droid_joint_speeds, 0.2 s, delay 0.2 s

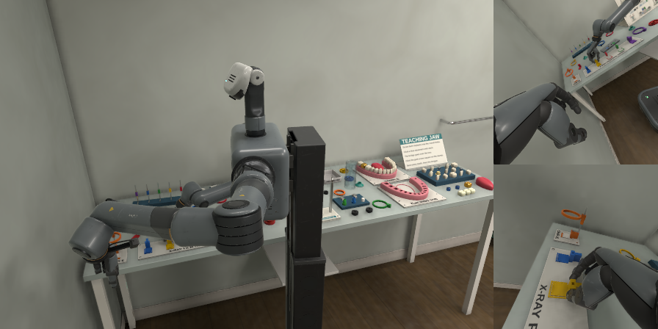R joints -23 37 -24 126 8 -49 51, 420 -199 883, 5 32 -95, 99 -12 1, 6, tips 16 30 124, 25 60 124, 6 45 64, -14 43 57. L joints 25 102 -27 120 128 -55 -49, 465 300 1107, -1 0 -100, -34 94 1, 16, tips 17 -23 124, 25 -68 124, 6 -43 75, -13 -40 67. Torso joints 767. Base. Camera 111 1087 1754, -2 -92 -40, -100 5 -4

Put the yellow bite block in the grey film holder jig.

[0.00, 0.00, 0.00, 0.00, 0.00, 0.00, 0.00, 0.88, -0.004, -0.014, 0.002, 0.000, 0.006, 0.001, 0.000, 0.000, 0.000, 0.000, 0.000, 0.000, 0.00, 0.01, 0.00, 0.00, 0.01, 0.01, -0.01, 0.83, 0.000, 0.000, 0.000, 0.000, 0.000, 0.000, 0.000, 0.000, 0.000, 0.000, 0.000, 0.000, 0.000, 0.000, 0.000, 0.00]
